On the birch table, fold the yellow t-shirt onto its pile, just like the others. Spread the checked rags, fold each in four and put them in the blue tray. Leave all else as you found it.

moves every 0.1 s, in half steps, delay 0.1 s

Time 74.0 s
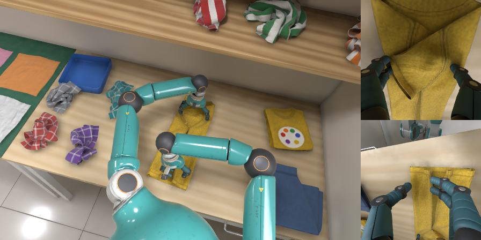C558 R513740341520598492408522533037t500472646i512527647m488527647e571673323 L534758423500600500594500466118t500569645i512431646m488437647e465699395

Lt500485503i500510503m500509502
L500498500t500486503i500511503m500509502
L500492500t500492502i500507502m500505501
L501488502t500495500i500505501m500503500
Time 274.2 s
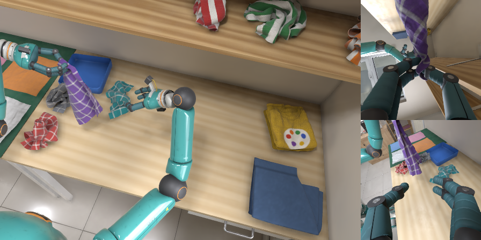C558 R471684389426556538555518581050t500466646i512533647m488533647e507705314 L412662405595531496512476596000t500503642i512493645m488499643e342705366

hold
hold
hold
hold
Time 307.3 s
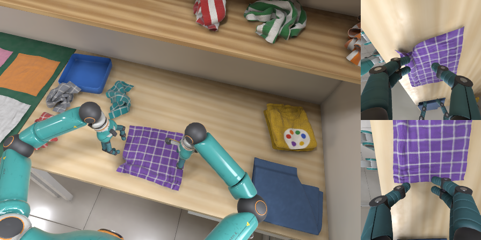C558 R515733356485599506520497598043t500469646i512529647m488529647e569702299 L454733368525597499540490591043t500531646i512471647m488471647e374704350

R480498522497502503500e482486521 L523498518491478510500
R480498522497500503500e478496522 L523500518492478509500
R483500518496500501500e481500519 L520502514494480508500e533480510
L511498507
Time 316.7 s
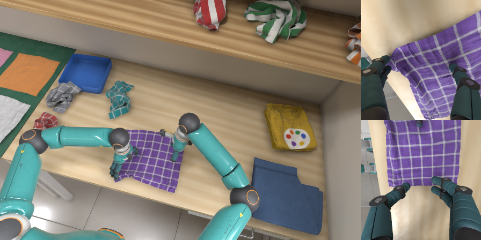C558 R510733361483599503521500598043t500469646i512529647m488529647e564700304 L458758355498600499560502580122t500569646i512430647m488430646e384705353

L497486499
L500484500t500498501i500502501m500502501
L500484500t500494502i500505502m500505502
L500484500t500498501i500502501m500502501
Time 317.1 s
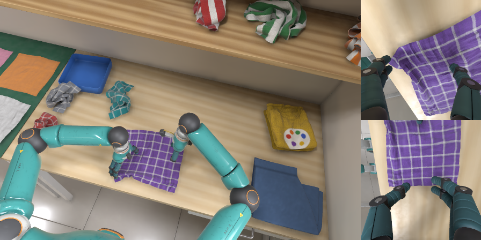C558 R510733361483599503521500598043t500469646i512529647m488529647e564700304 L458754355498600499560502580118t500568646i512432647m488433647e384703353

L500486500t500494501i500505501m500506501
L501486502498498501500t500500499i500498499m500498499
L501486504t500492501i500505501m500505501
L504484505500496500500t500501499i500500499m500500499
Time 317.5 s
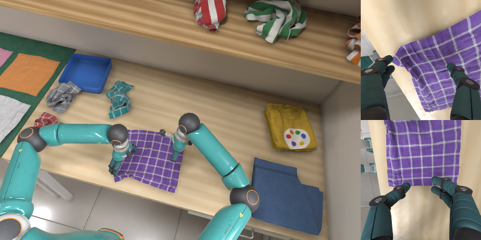C558 R510733361483599503521500598043t500469646i512529647m488529647e564700304 L458751355498600498559503581112t500564647i512435648m488435648e385701353

L504484505499496498500t500500499i500502499m500502499
L502484508499494498500t500500499i500501499m500501499
L502486512500492500500t500497499i500503499m500503499
L504486513499492498500i500504499m500504499
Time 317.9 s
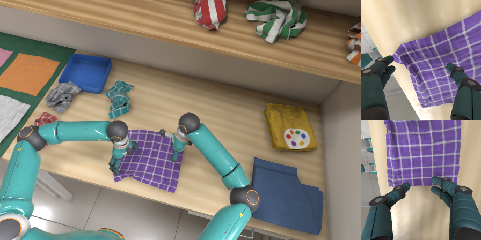C558 R510733361483599503521500598043t500469646i512529647m488529647e564700304 L459748357499600498555503583106t500562646i512438647m488439647e385700354

L506486513499490498500t500497500i500504500m500504500
L505486515499490498500t500493500i500505500m500505500
L505488517499488498500t500498500i500505500m500506500
L505488517501488497500t500491500i500510500
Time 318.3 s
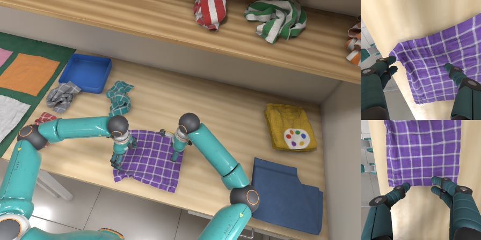C558 R510733361483599503521500598043t500469646i512529647m488529647e564700304 L460745360501600497549502587095t500556646i512444647m488445647e386698354

L508488518501488497500i500505500m500505500
L508490518499486498500t500492500i500505500m500506500
L506490519499486496500t500494500i500505500m500506500
L507490521499486496500t500494500i500510500m500511500
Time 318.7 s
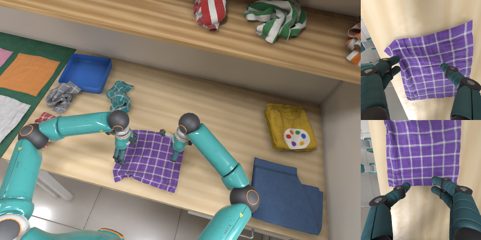C558 R510733361483599503521500598043t500469646i512529647m488529647e564700304 L462742364503600497540502592080t500548646i512451647m488451646e387697354

L507492521499486498500t500494500i500505500m500506500
L508494518501488497500t500494500i500505500m500505500
L506494519501488497500t500494500i500505500m500505500
L505494517499488498500t500497500m500505500
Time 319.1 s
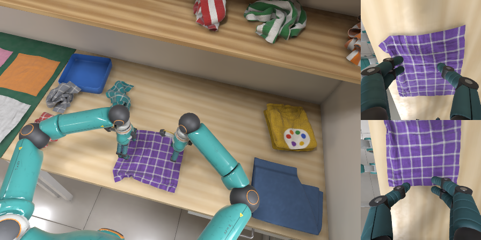C558 R510733361483599503521500598043t500469646i512529647m488529647e564700304 L463741369505600497531501595066t500541646i512458647m488459646e388697354

L507494517499488498500t500496500i500505500m500505500
L507496515501490497500t500495500i500505500m500505500
L504496513501492497500i500505500m500505500
L502498508499494498500t500495500i500505500m500505500
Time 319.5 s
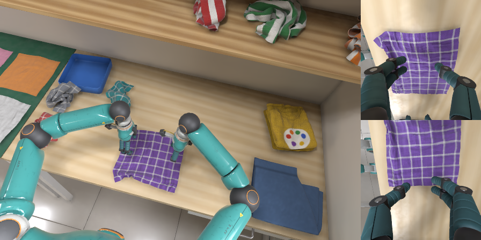C558 R510733361483599503521500598043t500469646i512529647m488529647e564700304 L464740372507600498523501597055t500536646i512464647m488464646e389696354

Lt500496499i500502500m500502500
Lt500490498i500507499m500507499
Lt500497499i500502500m500502500
Lt500502500
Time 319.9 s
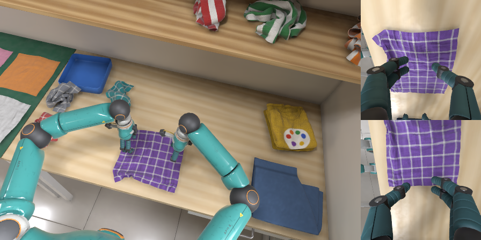C558 R510733361483599503521500598043t500469646i512529647m488529647e564700304 L465739372508600497522501598042t500528645i512469646m488470646e389696354

R496510501499500496500t500501500i500499500 L496506495501496502500t500502501i500501501m500501501
R490528503500498485500 L491518486501488508500t500501501
R485548505500498479500t500502500m500499500 L489532478501482510500t500499500i500501500m500501500
R483560505497498478500i500499500 L488542476501482510500t500492499i500506499m500506499
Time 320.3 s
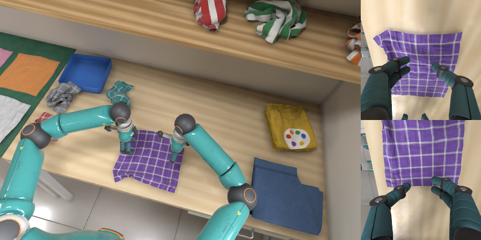C558 R509739362492600503521499598042t500470646i512529647m488529647e561701307 L463743370503600498514501599044t500531645i512470647m488470647e389698354

R489566504499498484500 L491550484501486508500t500497499i500503499m500503499
R494568502499500492500 L496554493t500493499i500507499m500506499
R497562499 L499552498t500503501i500499501m500499501
R499552498 L499546498t500503501i500498501m500498501
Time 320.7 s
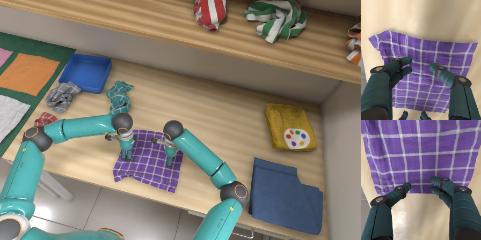C558 R507753362500600501520499598040t500471646i512528647m488528647e558707308 L462754367500600499508501600033t500525645i512475646m488475646e388703354

R500534500 L500532500
R500514500 Li500499500
R500502500
hold
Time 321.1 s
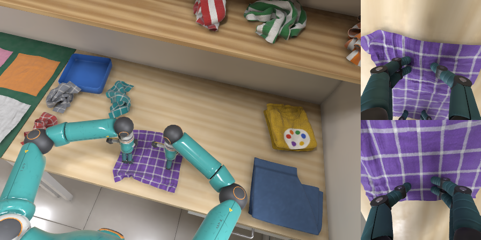C558 R507757362500600501520499598040t500471646i512528647m488528647e558709308 L462759367500600499508501600039t500529645i512472647m488472647e388705353

R500500500
R500502500 L500502500
R500504500 L500504500
R500506500 L500506500
R500508500 L500506500
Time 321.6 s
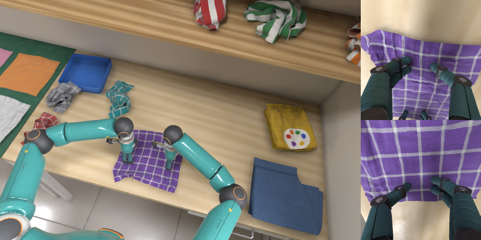C558 R507758362500600501520499598040t500471646i512528647m488528647e558710307 L462759367500600499508501600039t500529645i512472647m488472647e388705353

R500508500 L500508500
R500508500 L500508500
R500508500 L500508500
R500508500m500499500
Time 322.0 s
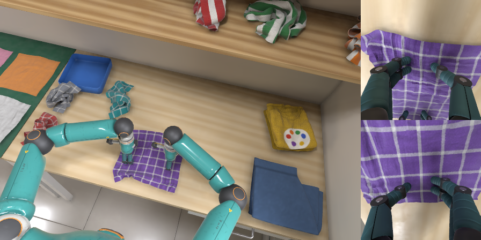C558 R507759363500600502520498598040t500471646i512528647m488528647e558710307 L462760367500600499508501600039t500529645i512472647m488473647e388706353

L500508500
Lm500499500
Rt500500499m500499500
Li500499500
L500506500
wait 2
R499506498500500500500
R499508498502500499500
Rt500500501 L500508500
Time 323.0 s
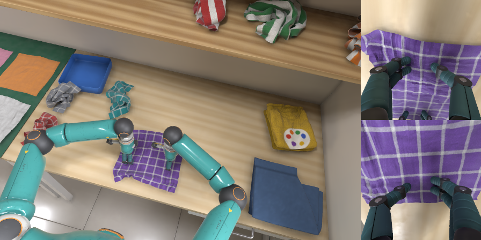C558 R507759363501600503520497598039t500471645i512528647m488527646e558710307 L462760367500600499508501600039t500529645i512472646m488472646e388706353

hold
R500506500m500500499
hold
Rt500502500i500498500m500498500 L500506500t500498500i500501500m500501500
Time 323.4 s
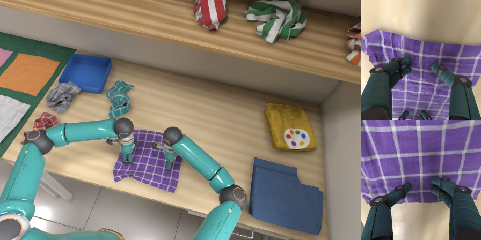C558 R507759362501600503520497598039t500472645i512528647m488527646e558710307 L462760367500600499508501600039t500529645i512472646m488472646e388706353

Rt500506499i500495499m500495500 Lt500493498i500505499m500505499
Rt500509498i500492498m500493499 Lt500488497i500509498m500508498
Rt500509498i500493498m500493499 Lt500489497i500509498m500509498
R500506500t500507498i500493499m500494499 L500506500t500490497i500509498m500509498
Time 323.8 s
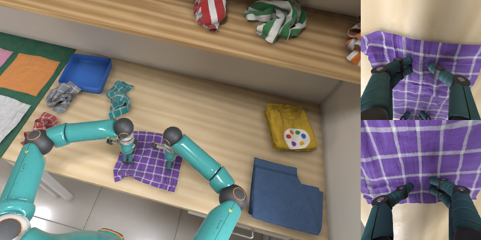C558 R507759363500600503520497598025t500479644i512521645m488522645e558711307 L462760367500600499508501600023t500519643i512479645m488479645e388706353

Rt500503500i500497500 L500506500t500495500i500505500m500506500
R502506499t500500501m500498501 Lt500499501i500502501m500502501
Ri500500501 Lt500502502
R502508499t500498501i500501501m500500501 L499508503
Lt500502501i500499501m500499501
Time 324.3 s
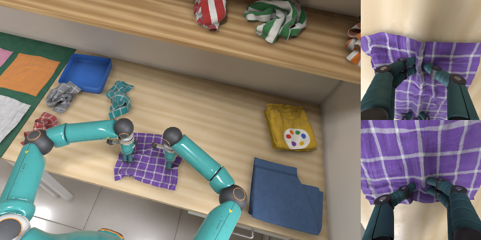C558 R507759363501600504520496598020t500482644i512518646m488518646e558711307 L462760367500600499508501600015t500515643i512484645m488484645e388706353

Rt500498501 Lt500503501i500498501m500498501
Rt500496502i500502501m500502501 L501508502t500505502i500496502m500496502
Rt500495502i500504501m500504501 Lt500508502i500494502m500494502
R502508499t500494502 L500506500t500508502i500494502m500494502
Rt500493502i500504501m500505501 Lt500508502i500493502m500493502
R499506498t500493502i500504501m500505501 L498508501t500507502m500493502
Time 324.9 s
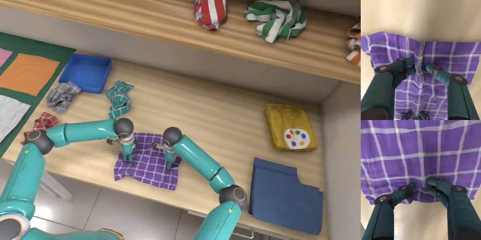C558 R507759363500600503520497598022t500481644i512520646m488520646e558710307 L462760367500600499508501600022t500520644i512481646m488481645e388706353

Rt500494502i500502501m500503501 Lt500505502i500496502m500495502
R500508500t500495502 L498508501
Rt500500501i500498500m500499500 Lt500499500i500501500m500500501
Rt500508498i500493498m500493498 L498508501t500491497i500506498m500506498
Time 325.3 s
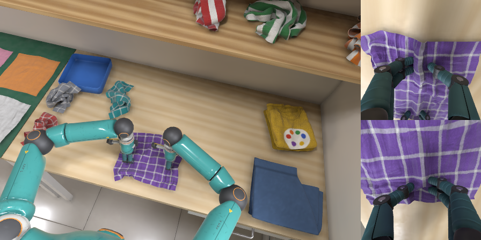C558 R507759363500600503520497598027t500478645i512522647m488522646e558710307 L462760367500600499508501600027t500523645i512479646m488479646e388706353

Rt500515495i500488496m500488497 Lt500485495i500511497m500511497
R502506499t500515495i500488496m500488497 L499506503t500486495i500510497m500511497
Rt500512496i500490497m500490497 L501504502t500486495i500511497m500512497
R500504500t500505499i500495499m500495499 Lt500493498i500507498m500507498
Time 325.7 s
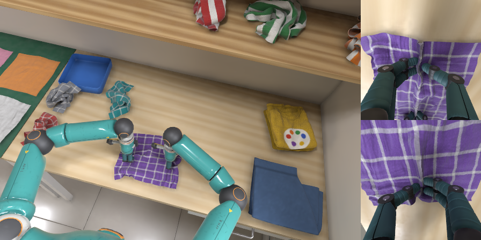C558 R507760363501600503520497598000t500493640i512510643m488511643e558711307 L462761368500600499508501600001t500508640i512490643m488489643e388706353

R500504500t500499502i500499501m500499501 L500504500t500499501i500502500m500503500
R500506500t500497502i500500501m500501501 L500506500t500502502i500499502m500501501
Rt500496502i500501502m500502502 Lt500503502i500498502m500499502
R499508498t500497502i500502502 L500506500t500503502i500497502
Rt500496502i500503502m500503502 L500508500t500503502m500498502
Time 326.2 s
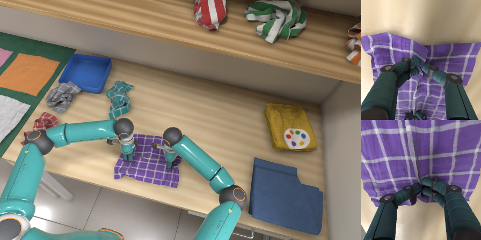C558 R507760363501600504520496598002t500491643i512509644m488510644e558711307 L462760367500600499508501600001t500509643i512492644m488491644e388706353

Rm500503502 Lt500503502m500497502
Rt500496502i500503502m500503502 Lt500504502i500496502
Rt500495502i500505502m500504502 L500508500t500505502i500495502m500495502
R500508500t500493502i500506502m500505502 L500506500t500507502i500493502m500493502
Rt500493502i500507502m500506502 Lt500508502
R500508500t500493502i500507502m500506502 Lt500508502i500493502m500493502
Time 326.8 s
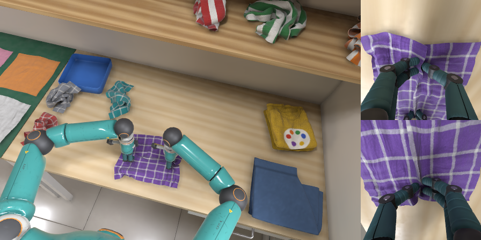C558 R507759363501600503520496598007t500488644i512512645m488512645e558711307 L462760367500600499508501600007t500513644i512488645m488488645e388706353

Rt500493502i500507502m500507502 Lt500507502i500493502m500493502
R500508500t500498501i500501501m500502501 Lt500501501i500498501m500498501
Rt500503500i500498500m500498500 Lt500496499i500502500m500502500
Rt500508498i500494499m500495499 L498508501t500491497i500506498m500506498
R500506500t500510496i500492497m500493498 L498506501t500488495i500509497m500509497
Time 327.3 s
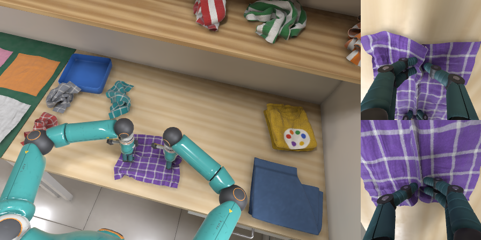C558 R507759363501600503520497598009t500487644i512513645m488513645e558711307 L462760367500600499508501600009t500513644i512487645m488487645e388706353

R502506499t500511495i500491497m500491497 Lt500488495i500510497m500510497
Rt500507497m500494498 L501504502
R500506500t500504499i500496500m500497500 L500506500t500494498i500505499m500506499
Rt500503500i500497500 Lt500495498i500504499m500505499
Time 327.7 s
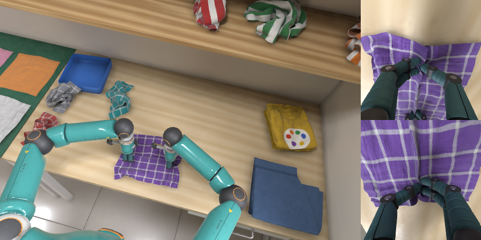C558 R507760363501600503520497598000t500493642i512508644m488508644e558711307 L462760367500600499508501600000t500507642i512492644m488491644e388706353

R500508500t500502500i500498500m500498500 Lt500496499i500502500m500504500
Rt500501500i500499500m500499500 Lt500498500i500501500m500502500
Rt500502499 Lt500495498i500503499m500504499
Rt500502500 Lt500495498
R499508498t500506498i500495499m500496499 Lt500490496i500506498m500508498
Rt500511495i500492497m500492497 Lt500489495i500508497m500509497
R500508500t500518490i500485493m500486494 Lt500482490i500513494m500515494
Rt500522487i500482491m500482492 Lt500478486i500517491m500518491
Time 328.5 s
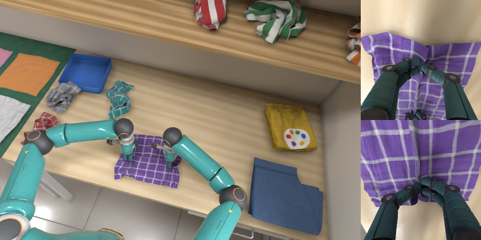C558 R507759363501600504520496598000t500493643i512507644m488508644e558711307 L462760367500600499508501600000t500507643i512494644m488492645e388706353

Rt500522486i500482491m500482491 L499506503t500477486m500519491
Rt500522486i500482491m500483492 Li500516492
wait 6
R500500500 L501500502
R502492499 L501490502
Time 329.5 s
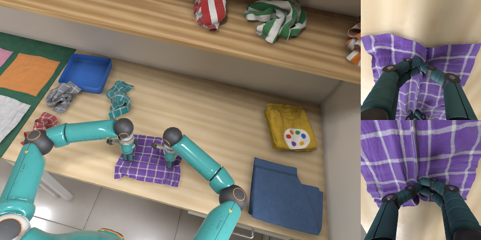C558 R507760363501600503520497598000t500494643i512506644m488505644e558711307 L462760367500600499508501600000t500506643i512495644m488492645e388706353

R500482500 L501480502i500516492
R500474500 L500474500m500518491
R500470500t500521487i500481491 L500468500i500517492
R501468502m500492496 L501466502
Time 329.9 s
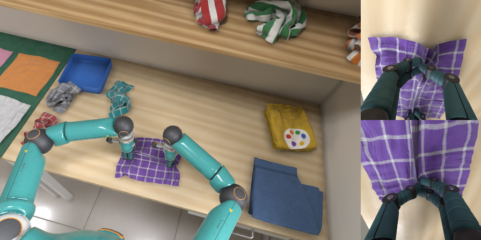C558 R507755362501600503520497598000t500496642i512506644m488497640e558709308 L462756367500600499508501600000t500505642i512495644m488493645e388703353

R501466502 L501464504
R500464500 L499462504t500479487m500518491
R502460499 L499460504
R501458502503498501500t500522486 L502456506502502499500
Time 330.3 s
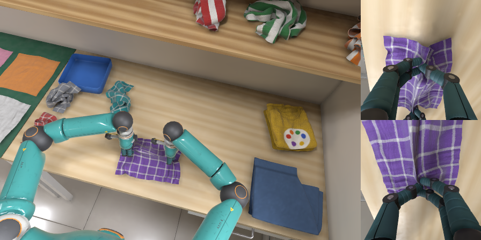C558 R507749363500600503520497598000t500496642i512506644m488497641e558706308 L462749368500600499508501600000t500505642i512495644m488494645e389700354

R502454506504498501500e508462499 L501452510503504497500
R504452507507500502500m500491495e512450498 L500450515506506494500
R506450511510500505500i500480490e515460493 L500450521510508493500
R507454515513500506500 L502454525512510492500m500519490
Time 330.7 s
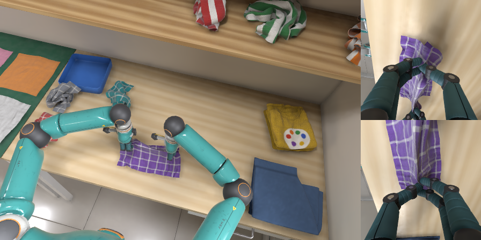C558 R508737364499600507520493598000t500496642i512506644m488497641e560696308 L462737371503600502512497599000t500505642i512495644m488494645e388694354

R508456518514498504500 L505458528513510489500
R508464518514498504500 L505466528513508489500
R507472521514500504500 L503474528512506492500
R507478523513500502500 L503480530513504494500
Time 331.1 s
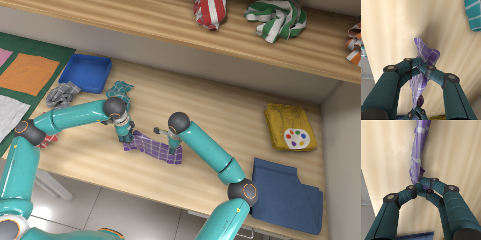C558 R509728368495598517519484597000t500496642i512506644m488497641e562693307 L463729377511599512518487598000t500505642i512495644m488494645e386690354

R509482527513500500500 L505484534515504495500
R508486531515500500500 L505486534515502495500
R508488533515502500500 L507490536515502495500
R508492533514502498500 L507492536514502498500
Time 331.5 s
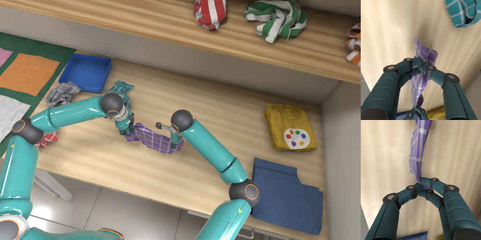C558 R511725374495596527519474595000t500496642i512506644m488497641e562693307 L464725384515596522519476595000t500505642i512495644m488494645e385689354

R508494531511502496500 L507494534514502498500
R507496529510500497500 L505496530514500498500i500517491
R507498527510500499500 L504498526512500498500
R505500522508500499500 L505500522510502499500
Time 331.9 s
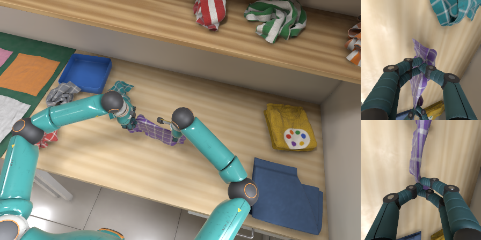C558 R512723381497594535519466592000t500496642i512506644m488497641e561692307 L466724391517594531520466592000t500505642i512495644m488493645e386688354

R504502511506502498500 L502500514
hold
R500500500500500500500
hold
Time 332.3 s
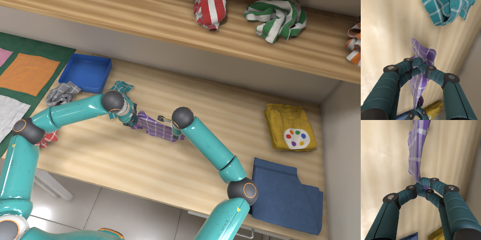C558 R513723383498592539520463591000t500496642i512506644m488497641e561693308 L467724394518592534521463591000t500505642i512495644m488493645e386688354

hold
hold
hold
hold
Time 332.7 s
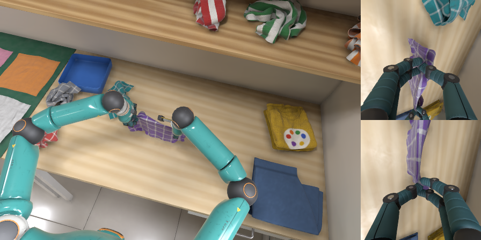C558 R513723383498592538520463591000t500496642i512506644m488497641e561693308 L467724394518592534521463591000t500505642i512495644m488493645e386688354

hold
hold
hold
hold
